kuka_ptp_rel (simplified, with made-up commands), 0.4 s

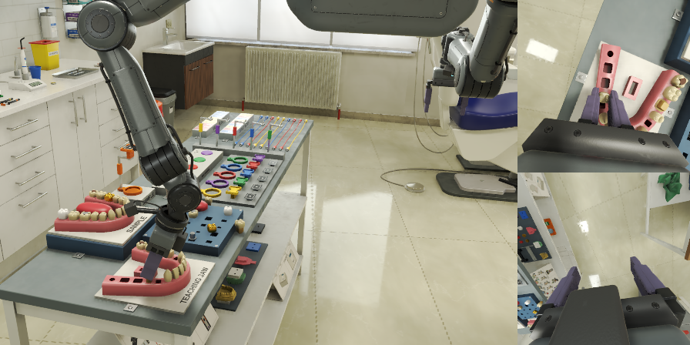R joints 32 -2 -3 69 2 -101 2, 605 -213 305, 0 0 -100, 0 -100 0, 94. L joints -38 57 -66 93 26 -51 -16, -125 431 62, -9 38 -92, 98 20 -1, 19. Torso joints 786. Base. Camera -1032 -28 690, 91 22 -37, 24 -97 3

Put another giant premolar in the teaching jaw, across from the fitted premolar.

L: PTP_REL {A1 0.80, A2 -1.71, A3 0.36, A4 -2.74, A5 -1.26, A6 1.01, A7 0.30}
L: GRIP(15.6)
